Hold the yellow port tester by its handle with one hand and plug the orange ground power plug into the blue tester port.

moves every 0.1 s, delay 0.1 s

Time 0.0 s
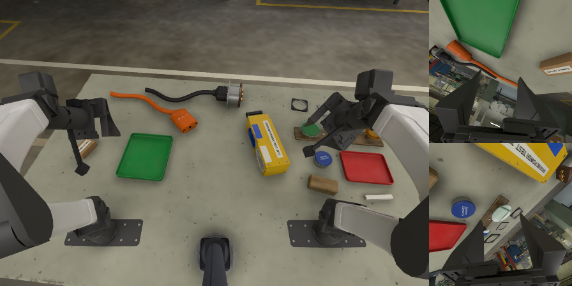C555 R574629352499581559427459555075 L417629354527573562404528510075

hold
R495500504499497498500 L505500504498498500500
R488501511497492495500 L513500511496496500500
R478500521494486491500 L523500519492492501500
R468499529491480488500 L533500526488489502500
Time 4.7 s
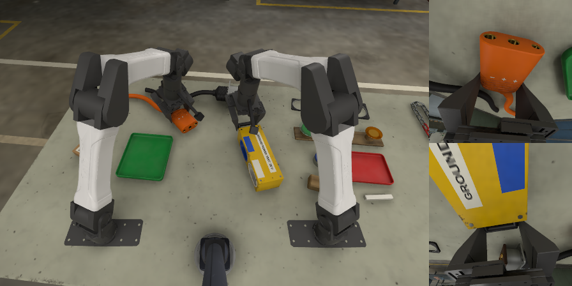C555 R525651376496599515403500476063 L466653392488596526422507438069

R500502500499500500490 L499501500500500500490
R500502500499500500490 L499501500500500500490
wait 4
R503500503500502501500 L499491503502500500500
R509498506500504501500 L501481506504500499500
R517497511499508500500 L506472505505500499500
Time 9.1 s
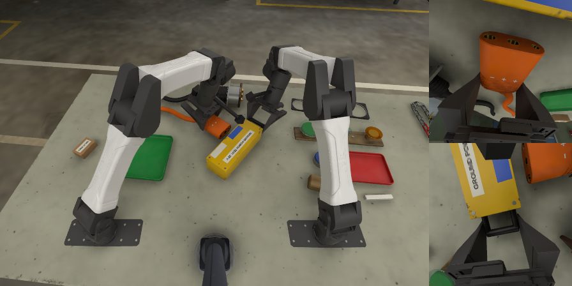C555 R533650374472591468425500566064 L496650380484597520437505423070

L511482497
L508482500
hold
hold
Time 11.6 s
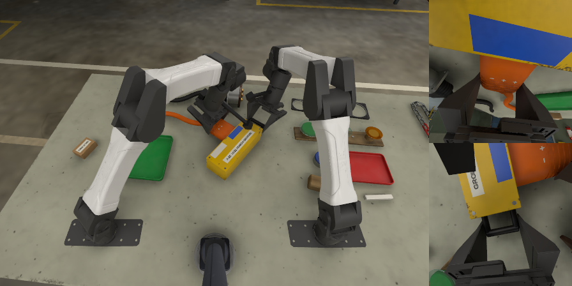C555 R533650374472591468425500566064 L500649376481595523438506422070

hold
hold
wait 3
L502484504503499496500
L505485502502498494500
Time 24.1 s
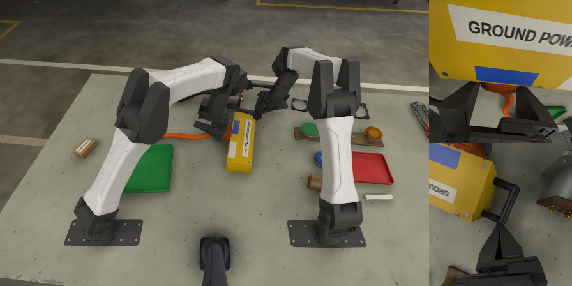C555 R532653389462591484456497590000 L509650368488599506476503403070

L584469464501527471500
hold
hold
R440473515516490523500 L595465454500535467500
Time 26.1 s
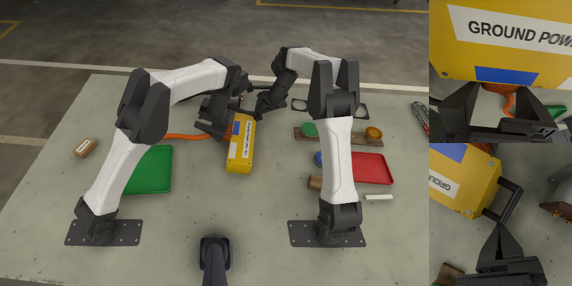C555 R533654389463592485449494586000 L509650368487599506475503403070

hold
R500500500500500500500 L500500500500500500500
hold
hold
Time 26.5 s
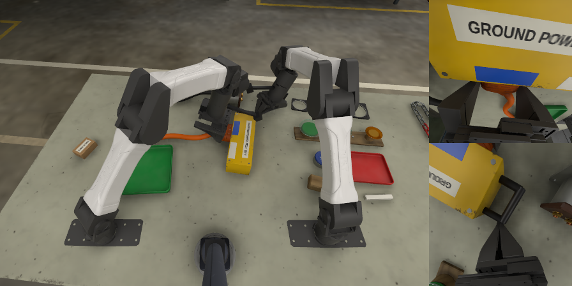C555 R534654388465592484448496585000 L507651368485599506476502403070

hold
hold
R499488505
R503477507501500502522
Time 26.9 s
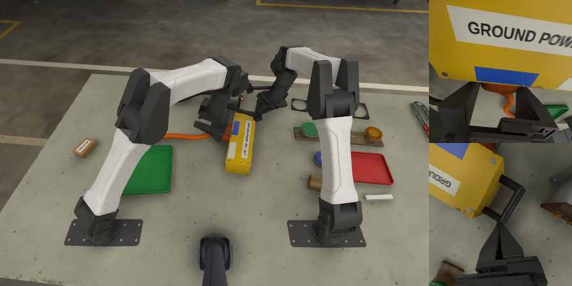C555 R534654388465592484448496585000 L507651369485599506475502403070

R504466509503500502500
R505462508505500503540 L508498497500501498500
R499464500507495505533 L508498497499506498500
R496473485505489505526 L507497497499511499500
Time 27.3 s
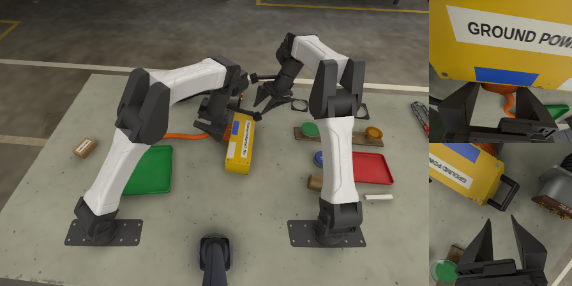C555 R538644390467593486448494585042 L507651369485599506475502403070

R496485475502486505500 L506493501501513499500
R495495470499484504507 L504490504504513499500
R495503472497485502500 L506490505504515499500
R494506478497489501500 L507490505504519499500
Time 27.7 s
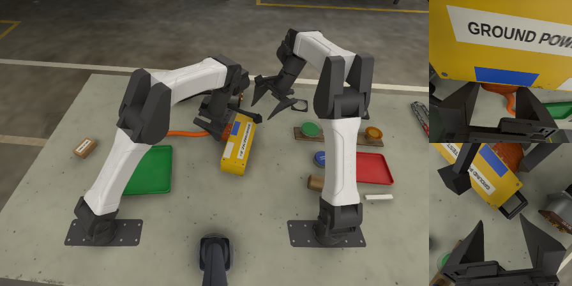C555 R537639382466593483433490574075 L507650370485598509465503407070

R496504487498494501500 L508489505505521499500
L509488505505522498500
R499498499 L510489505505523498500
L512488505505522498500
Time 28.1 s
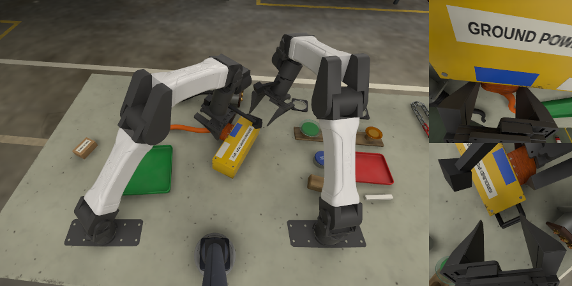C555 R536641376468591476426491567075 L508650370488598514443504418070

L512488504505518497500
L512488503504514497500
L510488504504510496500
L509488504503507496500
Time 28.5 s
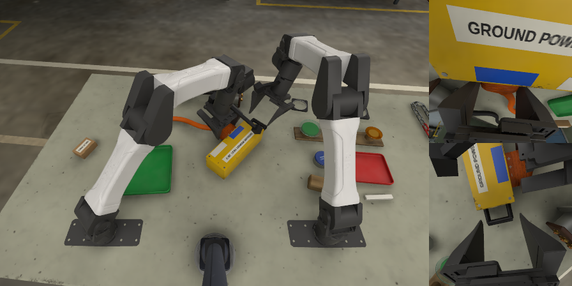C555 R536641376468592476426491567075 L510650370491598517429505430070

hold
hold
R500504500499498500500
R500511499497497499500
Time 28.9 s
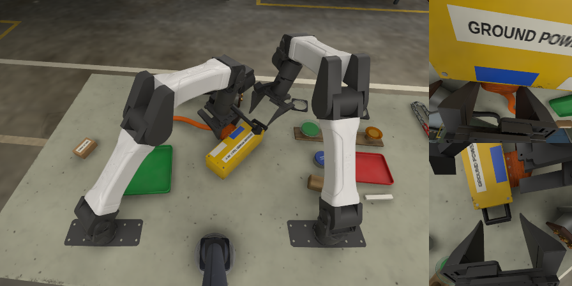C555 R535641376468591476426491567075 L511650370491598516428505431070

R499517497496497499500
R498519494496498499500
R496517493498500499500
R495515494
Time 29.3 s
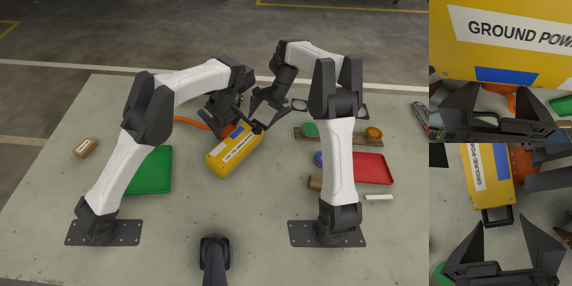C555 R535647375469591471424495565075 L511650370491598516428505431070

R495513495
R496509496
R498505498
R499501499
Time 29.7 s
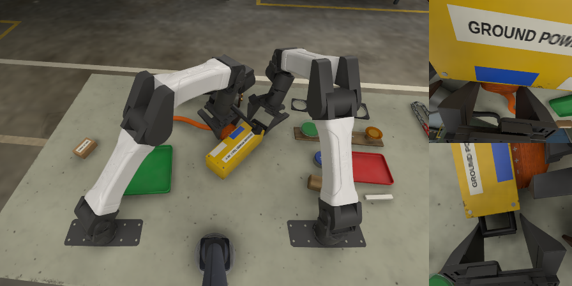C555 R534652373470591470425496565075 L511650370491598516428505431070

hold
R499498500501500500460
R499498500501500500460
R497498502502500502460
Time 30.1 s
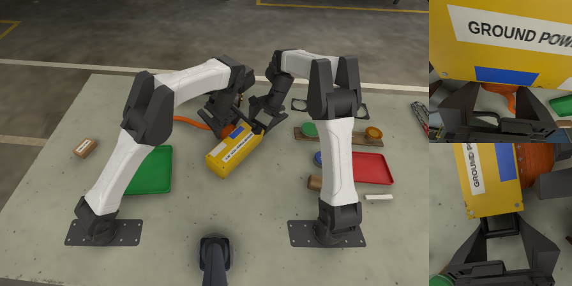C555 R534652372471591470424497565064 L511650370491598516428505431070

R497497503502500502490
R496498502502500502490
R496497502502500502490
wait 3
R496497503
hold
hold
R481494517506506508500 L531484491500505488500
R465490531510511515500 L553479477496506480500
R452484543512516521500 L571473464492507473500
R441477552515518526500 L587468451489510467500
R436477553521510528500 L594466438487521464500
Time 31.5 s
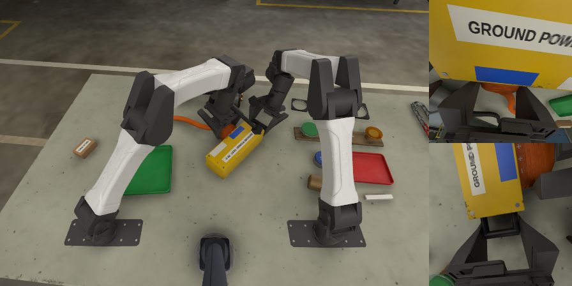C555 R534652373470591471425496566063 L512650369492598516428505431070

R433477553524506530500 L599465430487528463500
R431470560516520532500 L599464441485511461500
R430463566510533533500 L598463452484496460500
R431469558517519532500 L598463441485512461500
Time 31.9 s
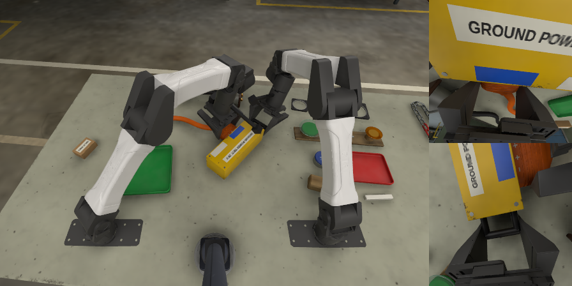C555 R533653374469591472427496568062 L513650369493599515429506430070

R433475548525501530490 L599464430488532462500
R432469552518513532490 L598463441487518461500
R431462559509531533490 L596463451485501460500
R432467553515518532500 L597464441486515461500
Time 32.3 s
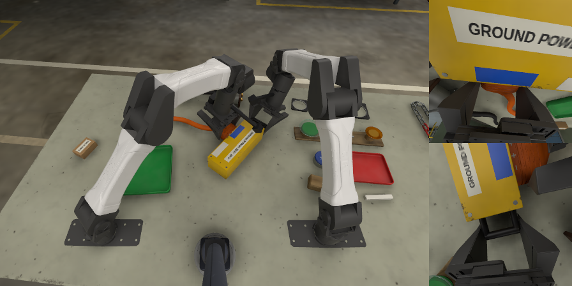C555 R533653375469591474427495568063 L513650369493599515431506428070

R434472541523499530490 L599465430489535463500
R434466545517509531490 L598464440488522461500
R433460552507526532490 L598463450486504460500
R433465547514515530490 L598465439487518461500
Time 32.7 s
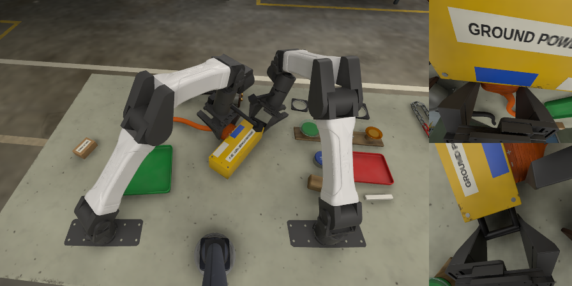C555 R533653377467591476429493570063 L513650369493599514433506426070

R434471536522496529490 L600466428490538462500
R433465540516507530500 L599465438489524461500
R433459547506525531490 L596464452487505461500
R438465539506520527490 L588468455489509465500
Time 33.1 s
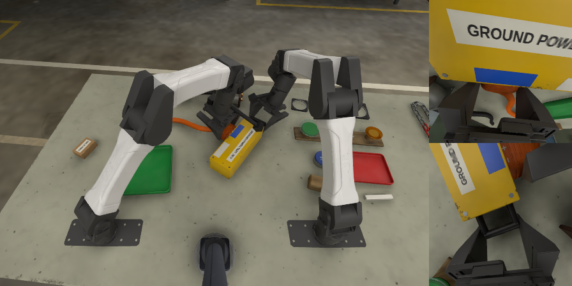C555 R533654379466592478432493573063 L512650369493599514437506423070

R446472524511503523490 L581472456493522469500
R448474520512499522500 L579473457494526470500
R447474520511501522500
hold
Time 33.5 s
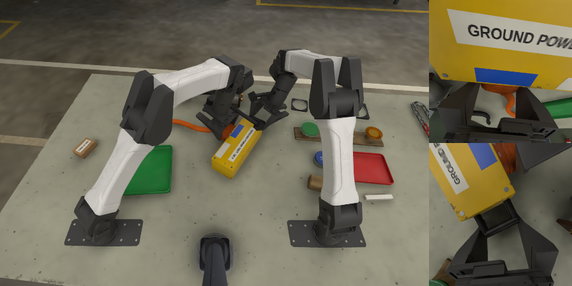C555 R534654380466592479434492575061 L511650369491599513439505421070

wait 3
R461482521508504516500 L558483471496514478500
R475490521507505510500 L537491484497506486500
R484493514505503506500 L523496492499504492500
R490494507503501504513 L513498498500504496500
R491495506502500503500 L512498499500504497500
R491495507
R492496505502501503500
